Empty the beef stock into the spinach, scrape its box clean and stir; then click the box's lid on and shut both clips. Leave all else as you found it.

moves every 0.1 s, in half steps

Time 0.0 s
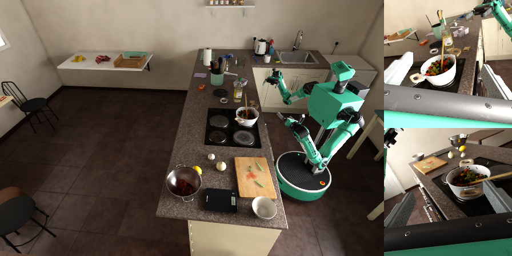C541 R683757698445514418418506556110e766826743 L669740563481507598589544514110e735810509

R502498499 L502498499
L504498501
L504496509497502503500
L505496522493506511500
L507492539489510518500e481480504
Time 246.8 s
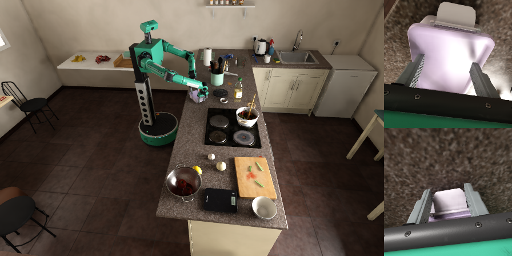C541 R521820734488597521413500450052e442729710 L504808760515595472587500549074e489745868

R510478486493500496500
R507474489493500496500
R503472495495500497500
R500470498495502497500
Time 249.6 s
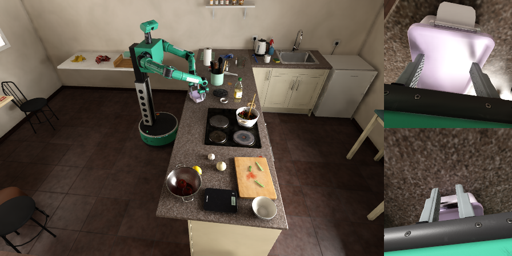C541 R523809729496600506413500450026e441718708 L504808760515595472587500549074e489745868

R475482543
R472490547
R475500545
R476508541
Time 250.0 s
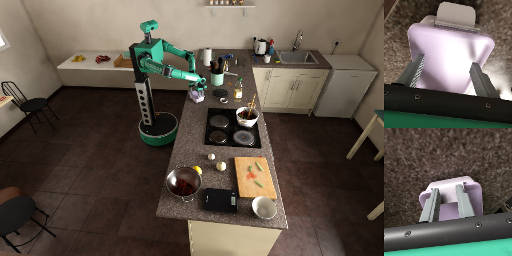C541 R518807738497600506413500450026e439715706 L504808760515595472587500549074e489745868

R482518531
R489522518
R496516507
hold
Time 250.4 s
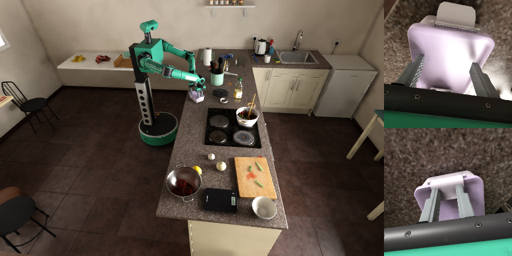C541 R517810741497600505413500451026e439715707 L504808760515595472587500549074e489745868

R497510505502500500500
hold
hold
hold
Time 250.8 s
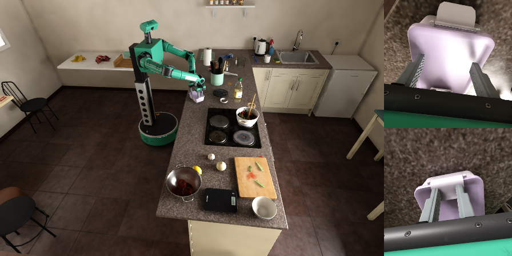C541 R517810741497600506413500451026e439715707 L504808760515595472587500549074e489745868

hold
hold
hold
R492486515507500504500 L494488509
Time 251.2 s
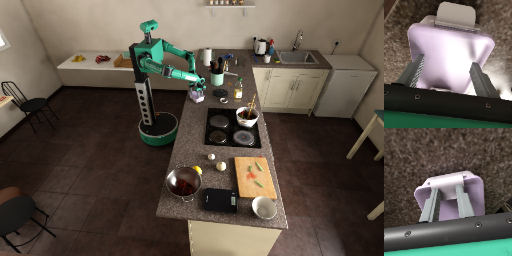C541 R516810741497600506413500451026e439715707 L504808761515595473587500549074e489745868

R486468525515500508500 L490466516503500503494
R482466531522500511500 L484464531509500504500
R478482532525500514500 L473480545517500508500
R481506528523500514500 L467496552518500511500
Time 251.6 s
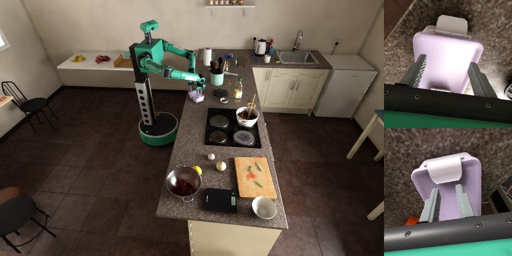C541 R513805747488597521413500451026e438716705 L500804767511597480587500549068e491742871

R489520522518500511500 L469502550520500513500
R492530515 L471504551520500511500
R496530509504500501500 L474502547518500511500e504492509
R497520505 L482500533513500507500
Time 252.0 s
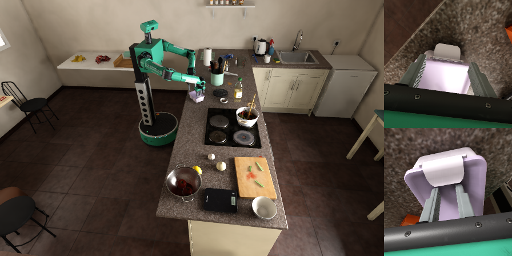C541 R512810749485595527413500451026e438721706 L495804777504600493587500549068e492741874

L492498515
hold
hold
hold
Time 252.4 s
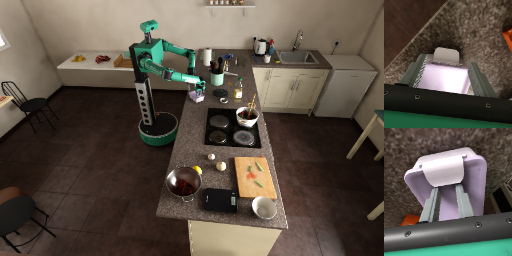C541 R512810749485595527413500451026e438722706 L494804777503600494587500549068e492740874

hold
L499500504
L501500504
L501500504
